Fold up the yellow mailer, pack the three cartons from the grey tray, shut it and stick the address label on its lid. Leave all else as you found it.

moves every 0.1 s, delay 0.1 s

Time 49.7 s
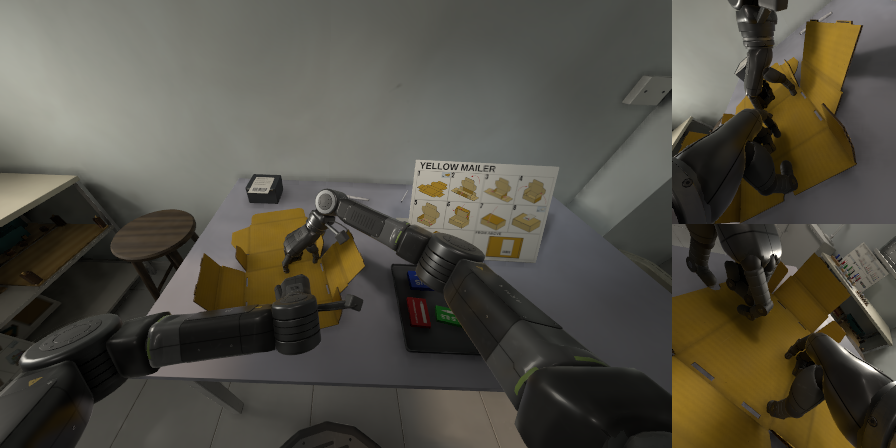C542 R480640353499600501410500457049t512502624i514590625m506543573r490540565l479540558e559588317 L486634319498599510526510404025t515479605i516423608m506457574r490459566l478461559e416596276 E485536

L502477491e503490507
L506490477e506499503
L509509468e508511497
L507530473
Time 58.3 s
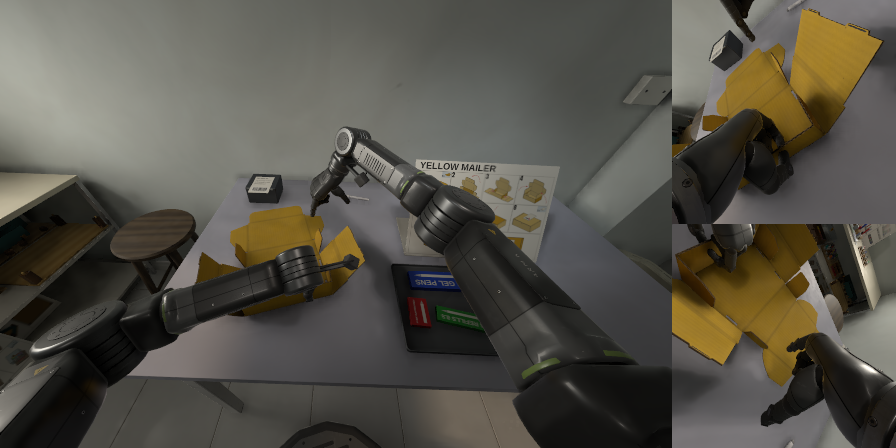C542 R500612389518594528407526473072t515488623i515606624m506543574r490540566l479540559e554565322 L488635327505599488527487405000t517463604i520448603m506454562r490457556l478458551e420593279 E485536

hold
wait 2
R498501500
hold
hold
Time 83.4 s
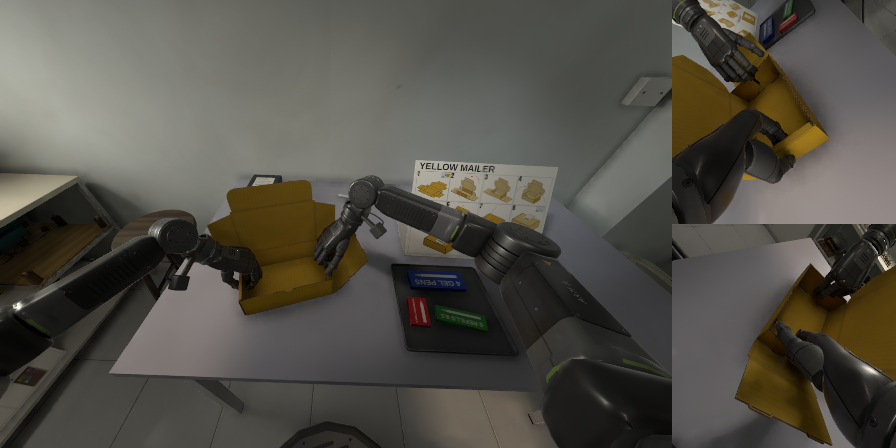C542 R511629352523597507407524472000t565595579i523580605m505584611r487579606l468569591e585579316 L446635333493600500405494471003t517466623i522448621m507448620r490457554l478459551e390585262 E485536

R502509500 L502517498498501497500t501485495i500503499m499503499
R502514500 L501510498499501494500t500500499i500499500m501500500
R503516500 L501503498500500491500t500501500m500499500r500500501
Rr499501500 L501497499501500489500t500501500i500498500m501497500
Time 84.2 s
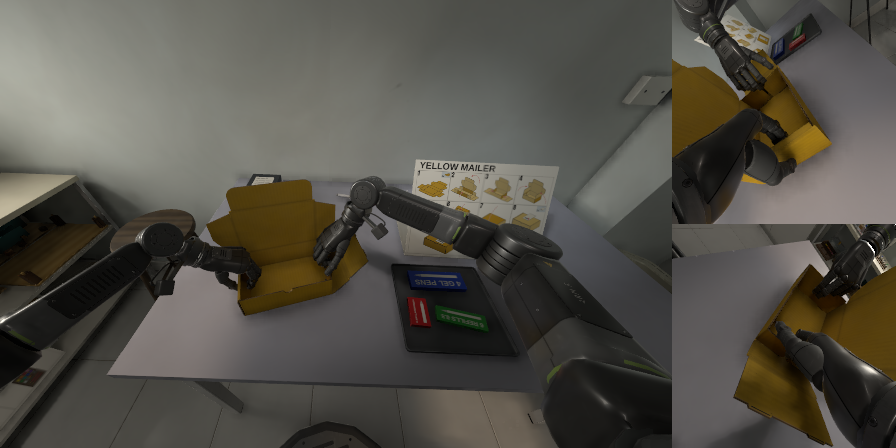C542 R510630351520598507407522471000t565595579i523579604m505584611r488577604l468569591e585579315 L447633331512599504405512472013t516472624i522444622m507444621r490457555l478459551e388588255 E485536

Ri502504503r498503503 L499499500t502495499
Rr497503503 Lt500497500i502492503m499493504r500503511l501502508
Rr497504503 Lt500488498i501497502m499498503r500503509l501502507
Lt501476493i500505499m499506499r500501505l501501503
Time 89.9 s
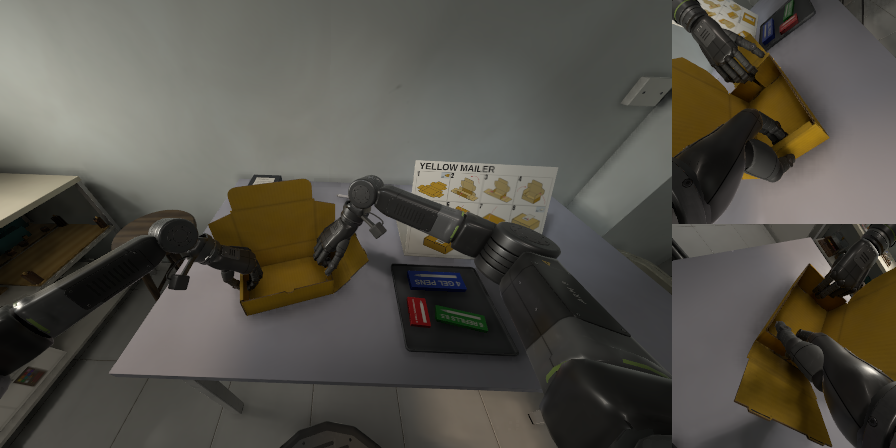C542 R511629352523597507407524472000t565595579i523580605m505584611r487578606l468569591e584579316 L447635333494600500405494471003t517465623i522447622m507447621r490456555l478459551e390585262 E485536

L499523497497499501500t500483494i500501500m499502500
L498523496497499503500t500485495i500500501m499501500
L498522496496499505500t500486496i500498501m499500501
Ri501501501 L498521496495499506500t500486496
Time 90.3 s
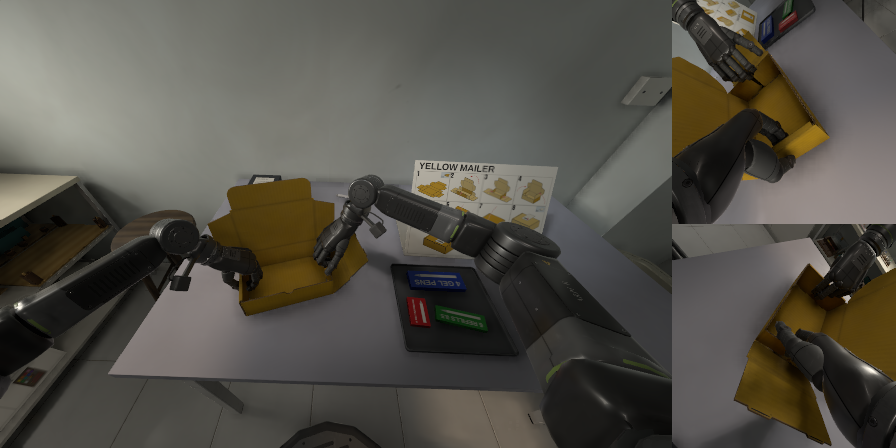C542 R510629352523597507407524472000t565595579i524580605m505584611r487578606l468569591e584579316 L446636333492600500405492471005t517467623i522446623m506447622r490457553l478458550e390584261 E485536

Rr499501501 L498521496495499505500t500487496
Lt500488497i500499500m501500500
Lt500489497
hold
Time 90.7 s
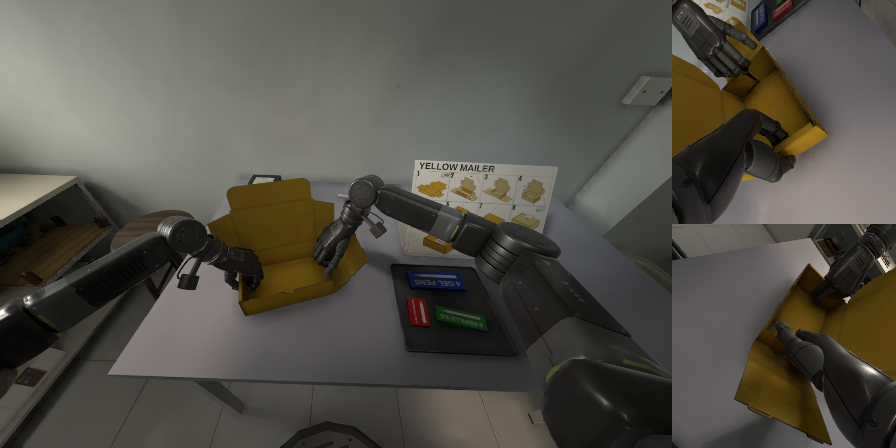C542 R510629351523597507407524472000t565595579i523580605m505584611r487578606l468569591e584579315 L446637333485599498406485470006t517467623i522445623m506446623r490458551l478458550e391583263 E485536

Rr499502500 Li500499501
R501505499 L497517495t500486496i500501500m499501500r499499505l501500501
R503501500500499496500 L498515495497500497500t501475490i499506498m499506497r499500505l501501502
R505495501500499495500 L499512495497500495500t503468485i499510495m499510495l501501501
R506490501500499494500 L500509496498499494500t503468485i499509496
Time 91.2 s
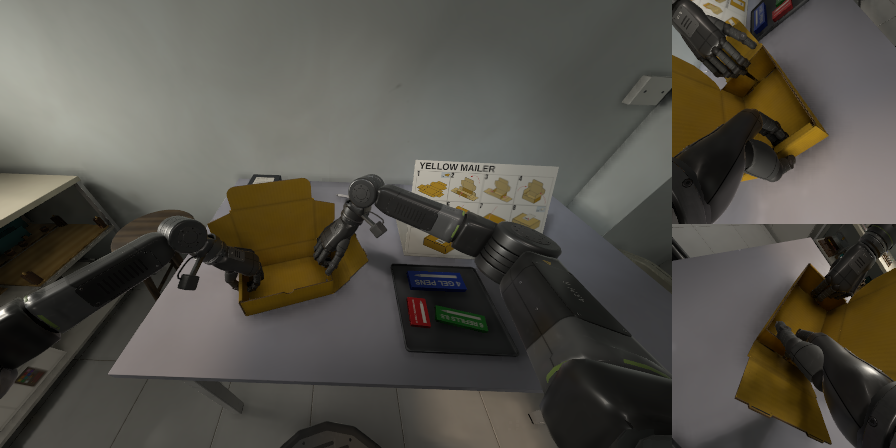C542 R511629351524597507407525472000t565595579i524580605m505584611r486579606l468569591e584579315 L446637332485599499405486471005t516467623i522446623m506447622r490458552l478458551e391583263 E485536

R505483502500500495500i500501500r501499500 L500506496498499494500t503466484i499509496m499510495r500499504
R505468502 L501506496498499495500
R505454502 L501506496498499496500
R509454503500501504500i499499499e510479500 Li498510496m500511494l500499500
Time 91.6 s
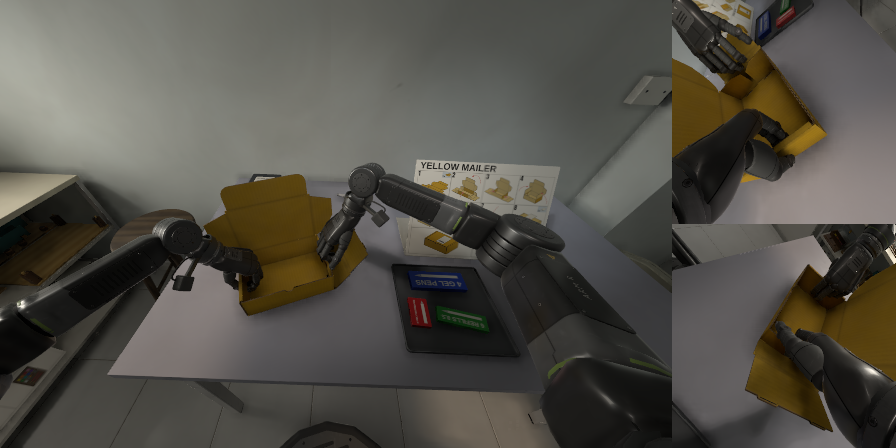C542 R514620351529595507409530471000t565595579i524582606m505584611r487579606l468569591e584575316 L447636331490600499405490471004t516466624i522447623m505447623r490457552l478459551e390584261 E485536

R513466504499503509500
R517481506498506514500
R519490507498507517500
R521495507498508518500
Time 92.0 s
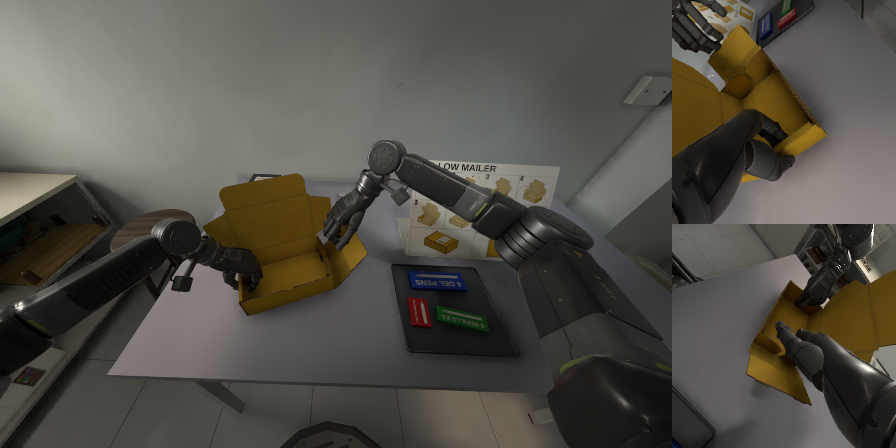C542 R518608353517598505405518476000t565595579i523581605m505584611r487579606l468569591e590570314 L447636331491600499405491470004t516465624i521447623m504447623r490457553l478458551e390584260 E485536

R521496507498508518500
R521496507498508519500
R521497507498508519500 L501507497
R521496507498508519500
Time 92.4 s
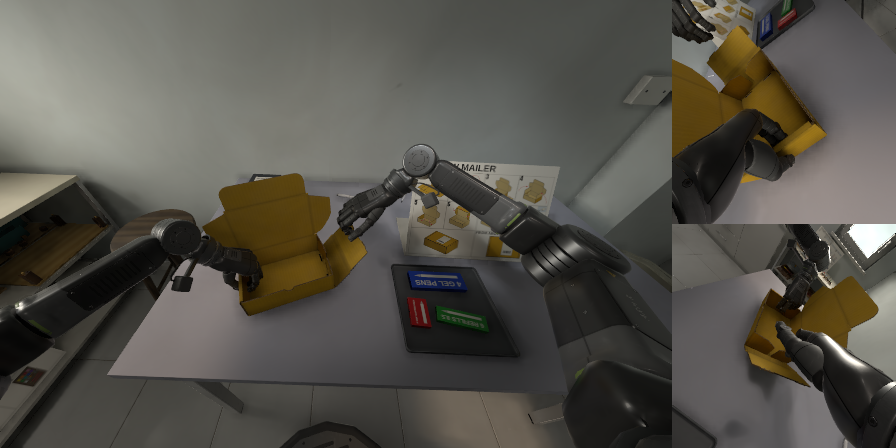C542 R525607356493600501401493485000t565595579i523581605m505584611r487579606l468569591e601574308 L447636331491600499405491470004t516465624i521446623m504447623r490457553l478458551e390584260 E485536

R520496507498508519500
R520497507498508519500
R520497507498508519500
R520497506498508518500
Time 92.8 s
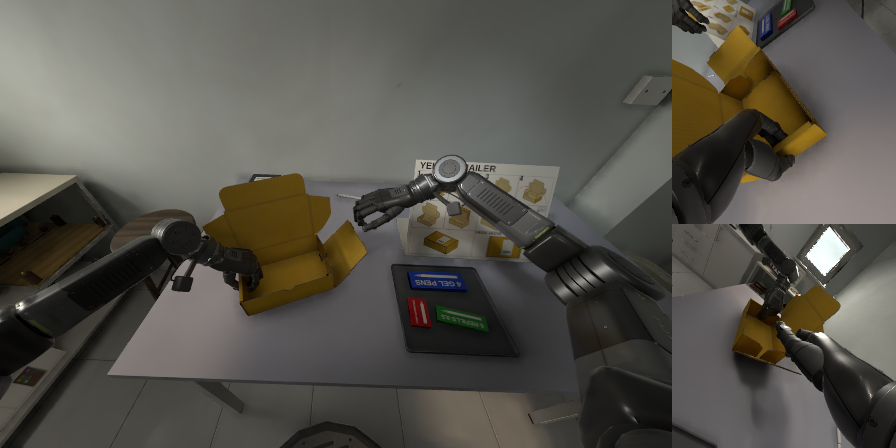C542 R531606359469595501405469496000t565595579i523581605m505584611r487579606l468569591e609578300 L447636331491600499405491470004t516465624i521446623m504447623r490457553l478458551e390584260 E485536

R519497506498507517500
R513498504499505512500
hold
hold
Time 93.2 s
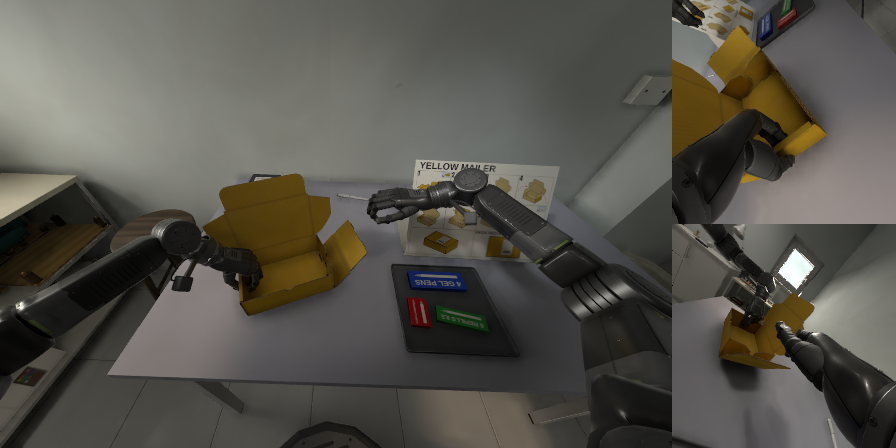C542 R537604361451587502413451504000t565595579i523581605m505584611r487579606l468569591e614582294 L447636331491600499405491470004t516466624i521447623m504447623r490457553l478458551e390584260 E485536

Lt503468485i499511495
hold
hold
hold
R499499498
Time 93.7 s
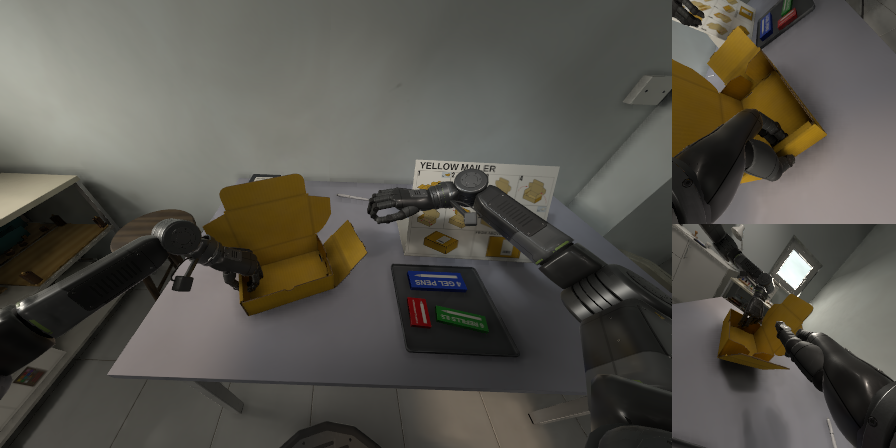C542 R537604361451587502413451504000t565595579i523581605m505584611r487579606l468569591e615582294 L447636331491600499405491470004t516466624i522447623m504447623r490457553l478458551e390584261 E485536

hold
hold
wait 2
Rt507491506i500502506m500501501r500499500
Rt511463524i500510516m500505505r500489497l501496499
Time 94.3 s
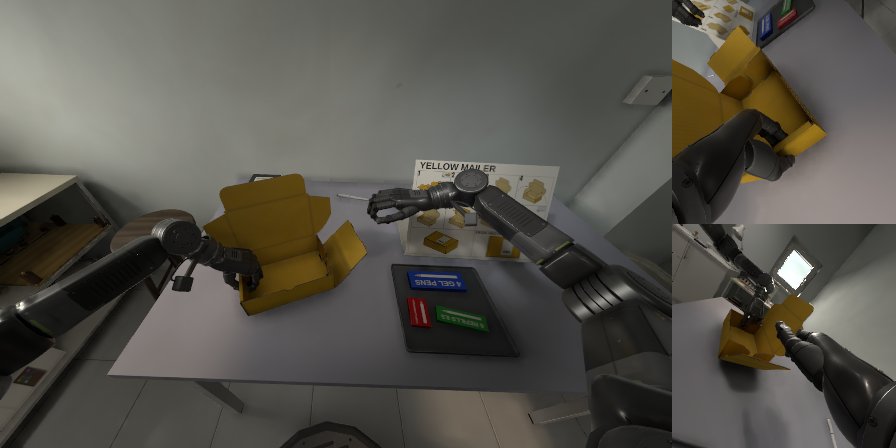C542 R537604361451587502413451504000t565595580i523581605m505584611r487579606l468569591e615582294 L447636331491600499405491470004t516466624i522447623m504447623r490457553l478458551e390584261 E485536

Rt495432540i500521518m501512510r501473486l504483492
Rt457411538i501519512m501518512r503466469l507474481
Rt443426522i501513504m501516509r503473466l507476475 Lt502468485
Rt454456505i500504501m501510504r502488476l507485479
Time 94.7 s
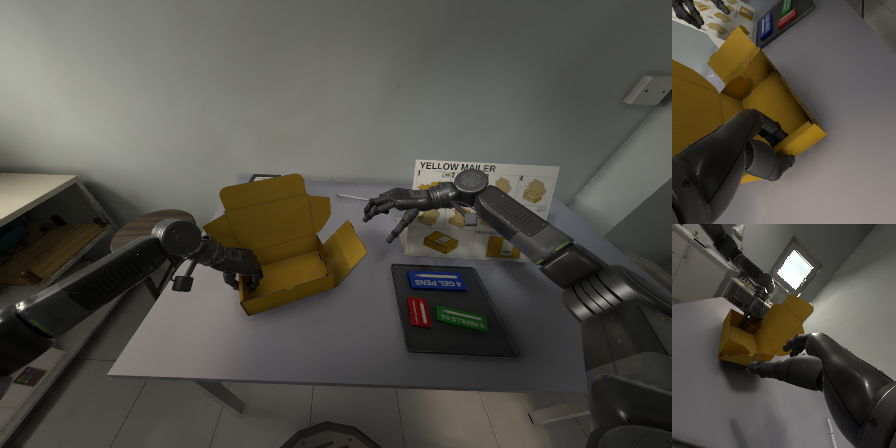C542 R537604361451587502413451504068t551519624i524603624m506600623r489547584l471547579e615582294 L447636331491600499405491470004t516466624i522447623m504447623r490457553l478458551e390584261 E485536

Rt478480497i500501500l505496489
Rt492493498r500499496l502500494
Rt496503500i500498501m500497500l502501496
R500504499500500502500t498511501i500493501m500491500l501500497e501500499 L500507497498501500500
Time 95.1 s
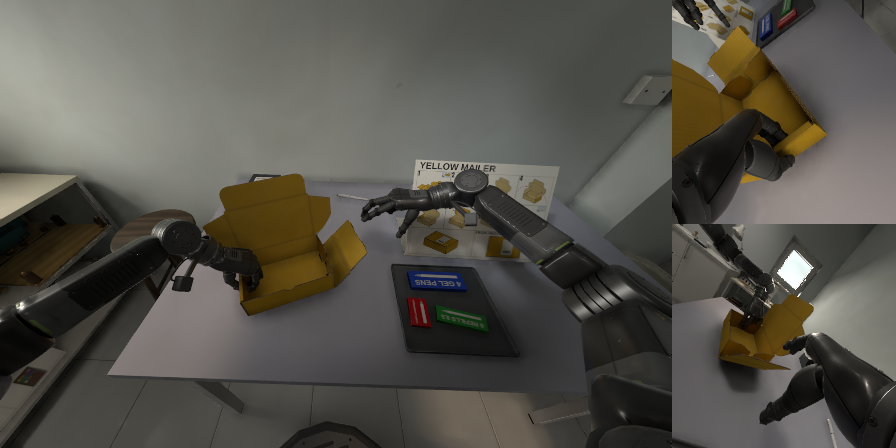C542 R537604361451587502413451504096t516488623i524605624m506606625r490540567l478539562e615582294 L447636331491600499405491470004t516466624i522447623m504447623r490457553l478458551e390584261 E485536

R501508498500500504500t499513501i500487501m500488500 L500507497498502501500
R502512498500500506500t500511500i500487500m500488500 L501507497498502502500
R502512498501500507500i500489499m500488500 L501507497498502502500t501468485i499512494e503498505
R501513498501500507500i500489500m500488500 L500507497497503501500
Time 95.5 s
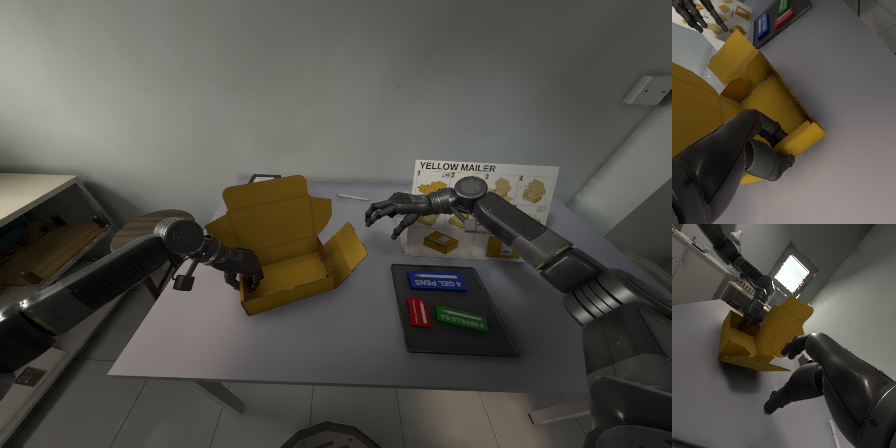C542 R537608361446584502416446504074t515503627i524591625m506593625r490540566l479539560e615583293 L447636332489599499405489472003t516465624i522447623m504447623r490457553l478458551e390584261 E485536

R501513498501500506500t500502498i500488500m500488500 L500507497497503501500
R500513498500500506500t500508500i500494500m500495500 L500507497498503502500
R501512498500500506500t500512500i500495500m500495500 L500507497498503502500
R501513498500500507500t500505500m500498500
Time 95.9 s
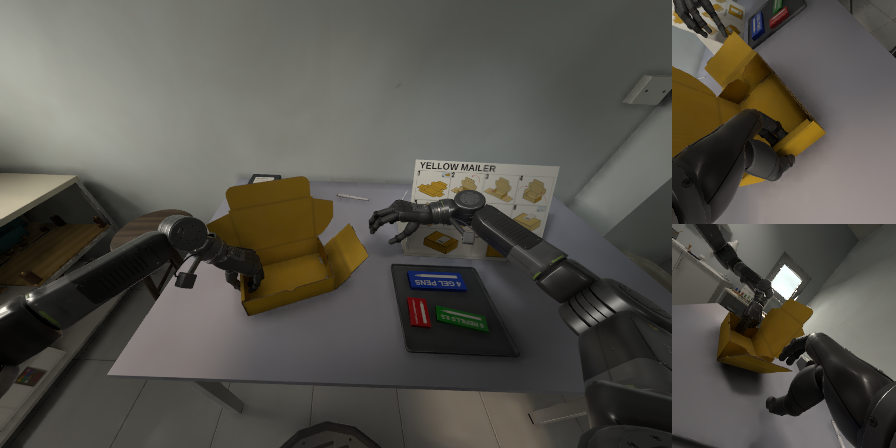C542 R538613360439579503421439504057t515508624i524579625m506581625r490540566l479539560e615587291 L447637332486599498404486476003t516466624i523447623m504448622r490457554l478458551e391583263 E485536

R501512498501500507500t501514499i499491500m500491499r500501498l500500498 L500506496
R500513498501500507500t500502500i500499500m500498500r500501500l501500500
R500511498501500506500t500510499i500496499m500495499r500500499l500500499
R500508498t499497500i501504500m500503500r500500501l500500501
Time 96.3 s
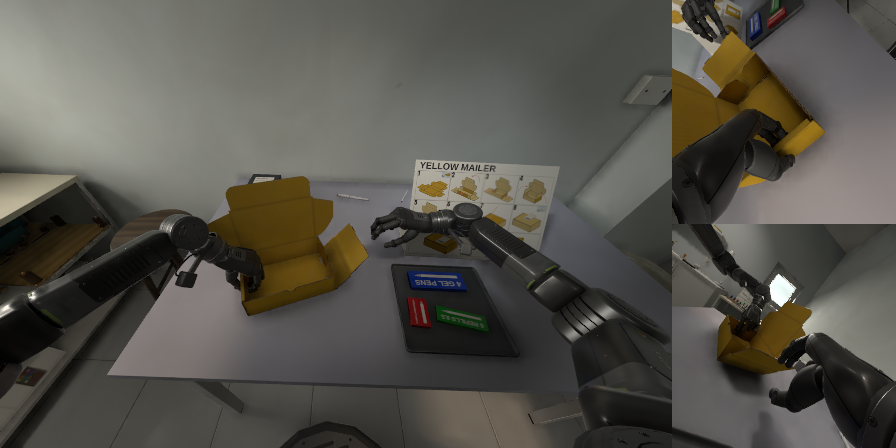C542 R538618360432574503427432504041t515519624i523574625m506575625r490541565l479539559e614592289 L447637331486599497404486477003t516466624i523447623m504448622r490457554l478458551e392582264 E485536

hold
Rm500503501 Li497513494
hold
hold
R489516507500499503500e480519507
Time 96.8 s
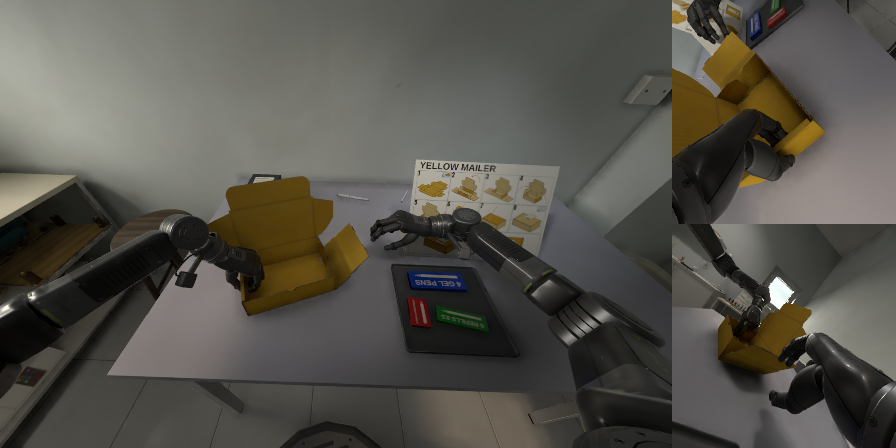C542 R538619360431572503428431504046t515516624i524577625m506578625r490540566l478539560e613594289 L447637331486599497404486477003t516466624i523447623m504448622r490457554l478458551e392583263 E485536

R478531512500498505500e463530514
R462530505500498505500e465529512
R453511494
R447498483 L499506497
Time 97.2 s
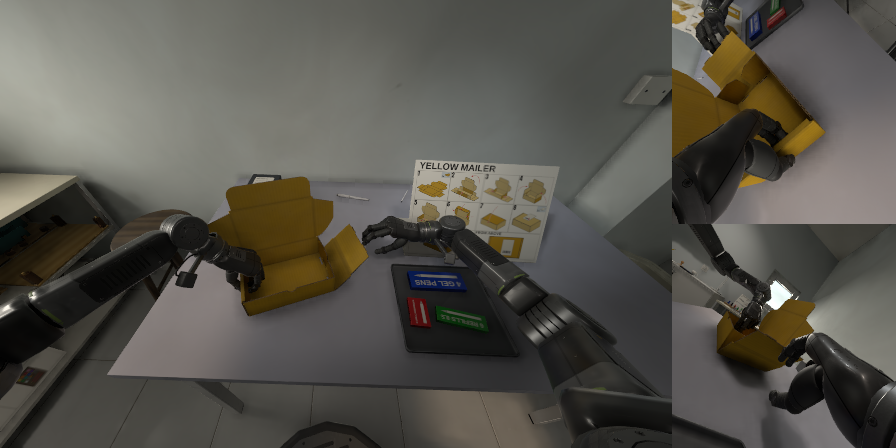C542 R531627363427568502432427502046t515516624i524577625m506578625r490540566l478539560e603602292 L447637331486599497404486477003t516466624i523447623m504448622r490457554l478458551e392583264 E485536

R447494480500499500500t500501500
R460494484500496500500i500499500m500499500
R474496490500492500500
R485498494500489500500
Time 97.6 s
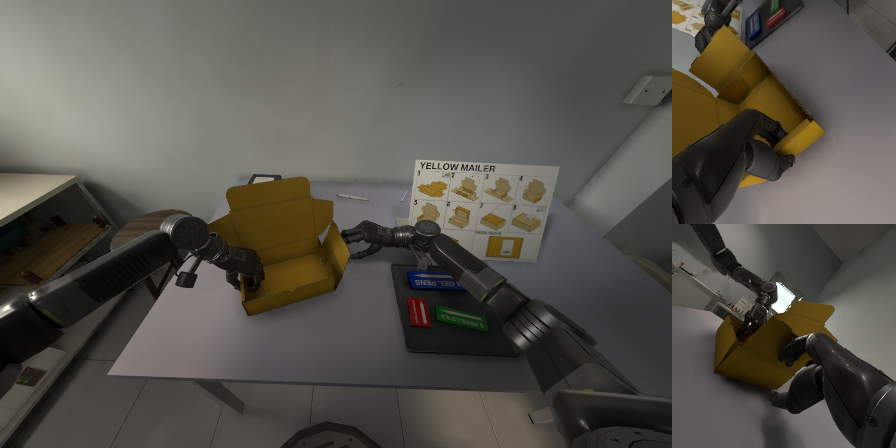C542 R513627357427568500432427501045t515517624i524577625m506578625r490540566l478539560e600606292 L447637331486599497404486477003t516466624i523446623m504448622r490457554l478458551e392583264 E485536

R486498493500487500500i500499500m500499500
R482496492500484500500e478493519 Lt500468485i497514493
R478493490500482500500
R478492491500482500500
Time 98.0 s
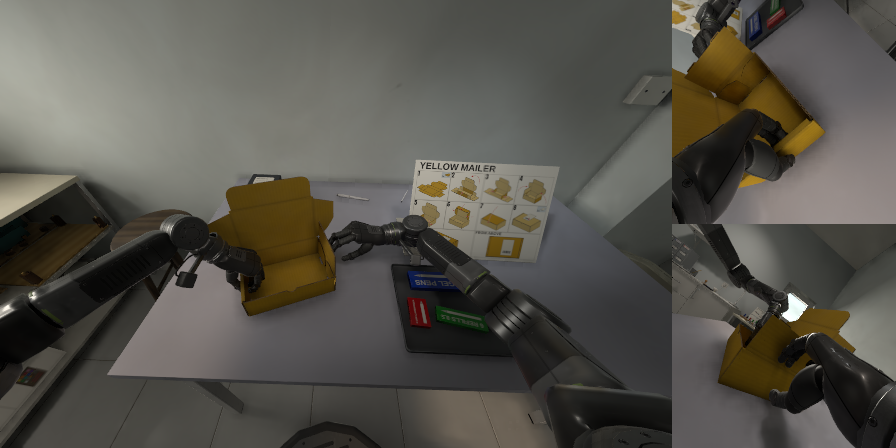C542 R507626354428568489433427490043t515517624i524574625m506576625r490540566l478539560e593605298 L447637331486599497404486477003t516466624i522447623m504448622r490457554l478458551e392583264 E485536

R479493490500484499500i500506501
R481495491500490499500i501509502 Li499512494
R484497493501495498500i500508501m500503500
R489500495503499493500i500503500m500504501
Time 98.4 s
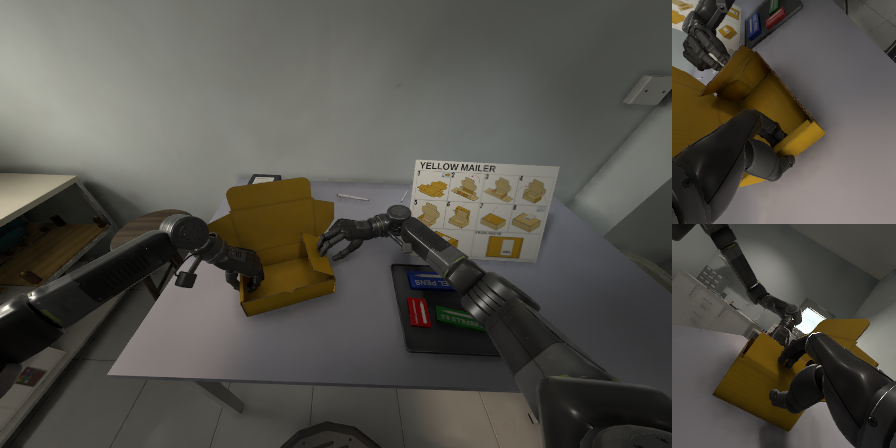C542 R500623350431568475436427477042t515517624i523576625m506574624r490540566l478539560e583602304 L447637331486599497404485477003t516466624i521447622m504448622r490457554l478458551e392582264 E485536

R491501496505500487500i500499499
R493502497506501482500i500498500
R493502497507500481500i500498500
R494502497507500481500m501502501
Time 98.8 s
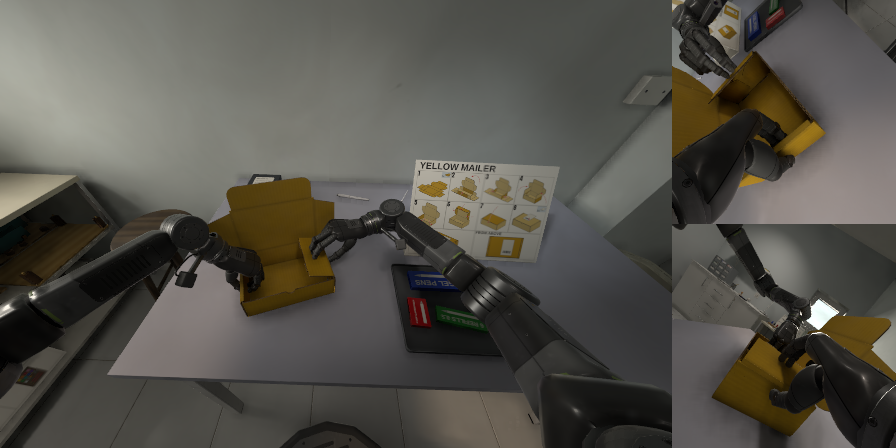C542 R497623349441578478427437473045t515517624i524577625m506576625r490540566l478539560e584599306 L447637331485599497404485477003t516466624i521447622m504448622r490457554l478458551e392582264 E485536

R494502497507500481500e502480510
R494504498507500481500m501501501
R494506498507500481500m500501501
R494509497507500481500m500500501
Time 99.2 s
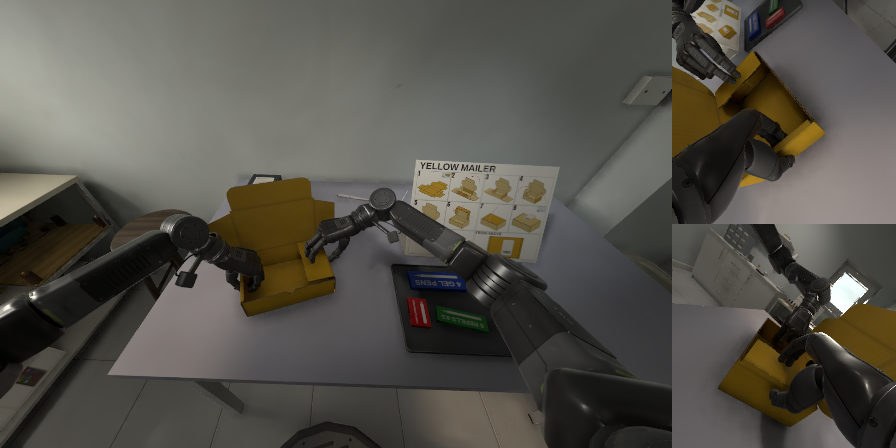C542 R496625349462592486414460468045t515517624i523576625m507578625r490540566l478539560e584593310 L447637331485599497404485477003t516466624i521447622m504448622r490457554l478458551e392582264 E485536

R495511497506500482500i500497500m499497500
R497511498505500487500i500495500m499499500 Lt499468485m501509495
R500510500503500493500
R502508500t501508500i500499500m500496499r500500499l501500499
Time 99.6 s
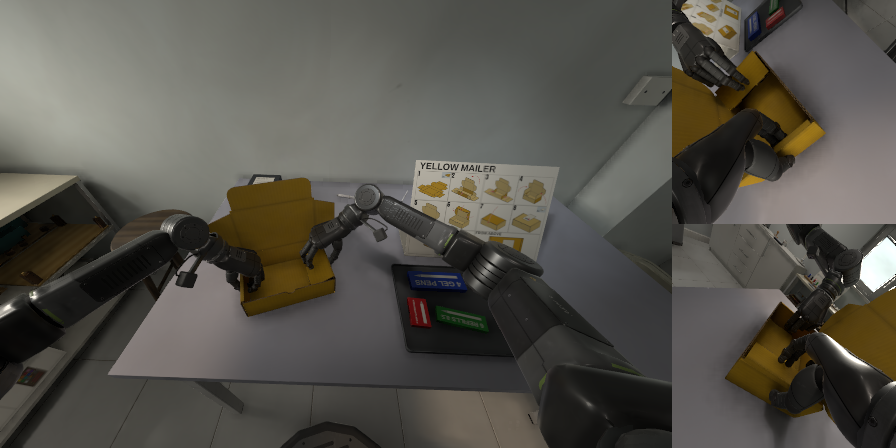C542 R495629348484598493408482466043t515517624i523574625m506576626r490540566l478539560e582588313 L447637331486599497404485477003t516466624i521447622m504448622r490457554l478458551e392583264 E485536

R502506501r500500498l501500498 Lm500508496
R503505501t501508499i500499500m500495499
R502504501499500502500i500496499m500496499r500500498
R503504500499500503500t500505499i500494499m500496499l500500499
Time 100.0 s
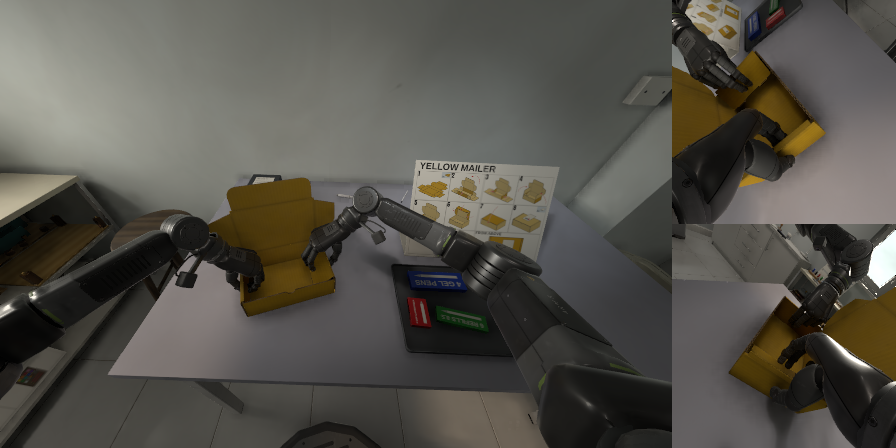C542 R496632349485599495407484465036t515521624i524573625m506573625r490540564l479539558e582589312 L447637331485599497404485477003t516466624i521447622m506448622r490457554l478458551e392583264 E485536

R503503500498500505500t500505499m500496499r500500498
R503501501498500505500t500506499i499495499m500496499l500501499
R503501501498500506500t500507499m500497500r500501499
R503501501498500505500t500508499i499495499m500497500l500500499
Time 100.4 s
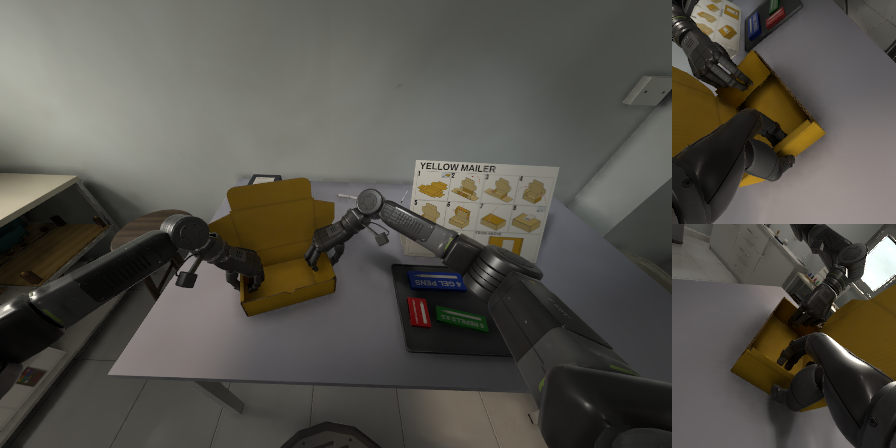C542 R497633349481598493408479466030t515524623i524569625m506569624r490540562l479539557e582590311 L447637331486599497404485477003t516466624i521447622m506448622r490457554l478458551e392583264 E485536

R503501500498500506500t500508499r500500499
R502501500498500505500t500509499i500494499m500495499r500500499
R502501500498500505500t500509498i500493499m500495498l501500499
Rt500510498i500492499m500494498
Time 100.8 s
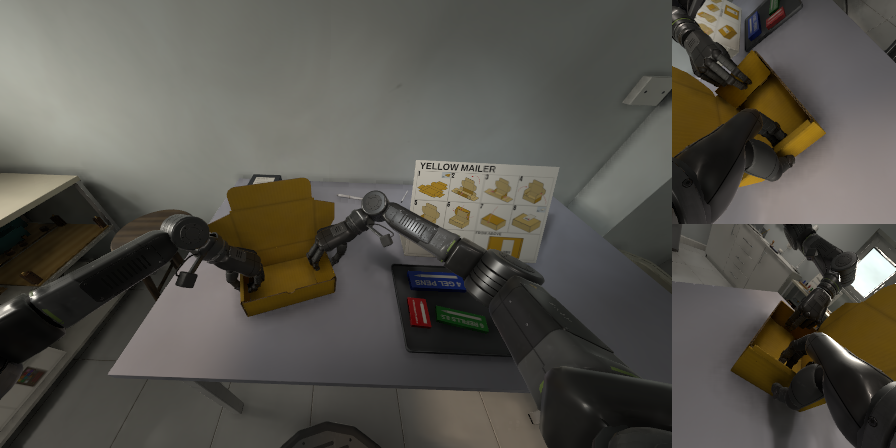C542 R498633349474596490410473466026t515527623i523568624m506568625r490541561l478540556e583592310 L447637331486599497404485477003t516466624i521447622m506448622r490457554l478458551e392583264 E485536

R501501500499500502500t500511498i499492499m500494499r500500499
Rt500512497i499492498m500495499
Rt500514496i499492498m500495499l500501499
R499500499t500515496i499492498m500494498
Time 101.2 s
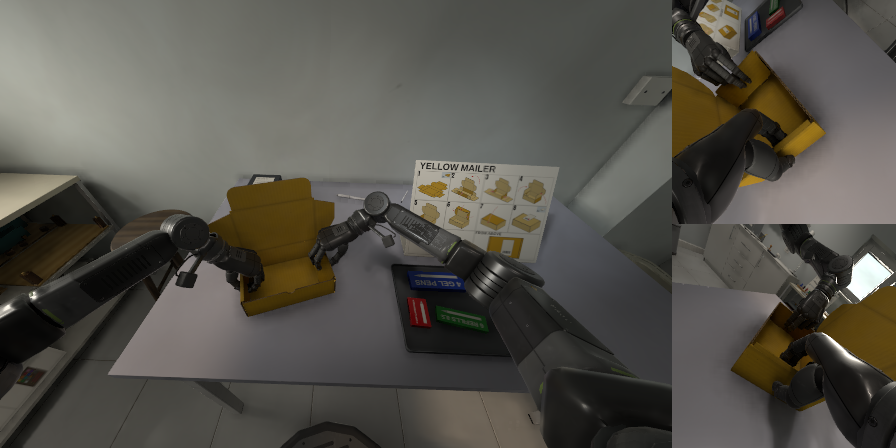C542 R498633350472595490411470466018t515530623i523563625m506563624r490541560l479540555e584593310 L447637331486599497404485477003t516466624i521447622m506448622r490457554l478458551e392583264 E485536

Rt501516496i499492498r500500499
Rt501518495i499491497m499494498l500500499
Rt501519494i499491497m499493498
R499504499t501520494i499490497r500500499
